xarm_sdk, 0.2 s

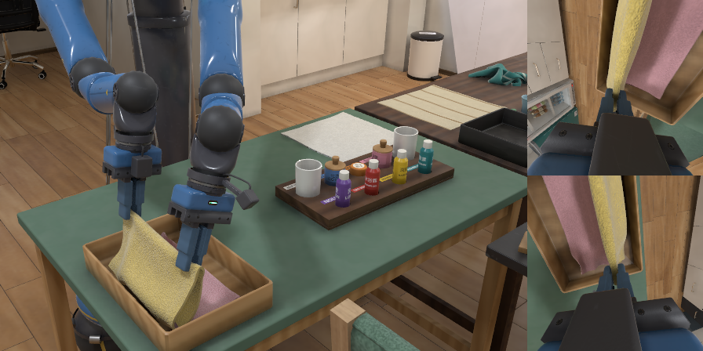R 636 140 884, 21 -9 -97, 69 -69 21, 12. L 780 286 881, 37 -19 -91, -65 64 -41, 11. Base. Camera 1574 513 1458, -88 -11 -46, -12 99 -1
right.set_servo_cartesian([635.9, 139.7, 883.7, 167.9, -4.7, 45.9])
right.set_gripper_position(105)
left.set_servo_cartesian([780.1, 286.3, 881.1, -155.9, 6.6, -131.9])
left.set_gripper_position(102)
base.move(0.0, 0.0, 0.0)

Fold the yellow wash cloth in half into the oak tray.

right.set_servo_cartesian([627.4, 148.1, 878.3, 167.9, -4.7, 45.9])
right.set_gripper_position(83)
left.set_servo_cartesian([771.7, 294.7, 876.6, -156.0, 6.6, -131.9])
left.set_gripper_position(83)
